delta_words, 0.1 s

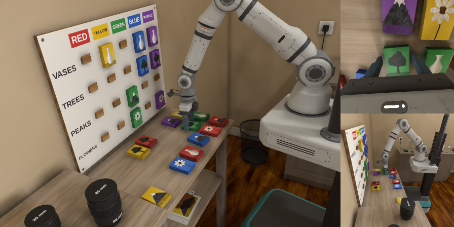R 31 654 1099, 0 100 0, 39 0 92, 72. Camera 1436, -4 47 88, 100 9 0

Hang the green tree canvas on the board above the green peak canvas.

R down 6 close 18
